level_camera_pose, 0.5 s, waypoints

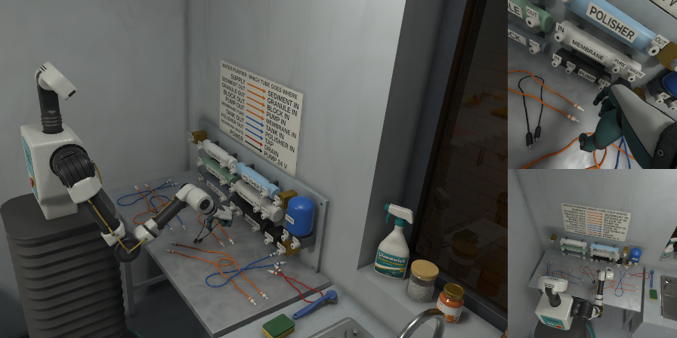R -92 1031 1569, -6 98 20, 85 -6 53, 42, tips 15 6 121, 15 84 119, 6 43 74, -10 40 67, -22 39 60. Base. Camera 1970, 2 44 90, 100 -5 0
R477758642494598520585494553042t500500500i500500500m500500500r500500500l500500500 B500500500

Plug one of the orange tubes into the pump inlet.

R486773639489597521587500550012t502521485i502480489m500500501
